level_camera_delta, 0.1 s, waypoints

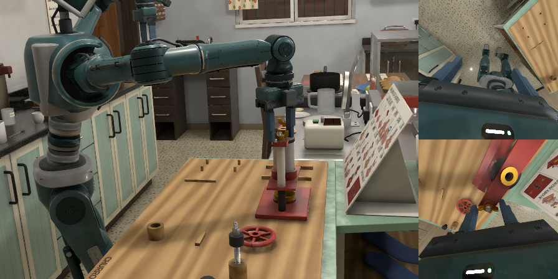R 155 336 1207, 0 100 0, 86 0 51, 48. L -219 147 1811, 0 100 0, 36 0 -93, 110. Base. Camera 1442, -2 27 96, 100 6 0

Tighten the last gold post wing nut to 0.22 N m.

R499500500500429500500 L500501500 B500500500
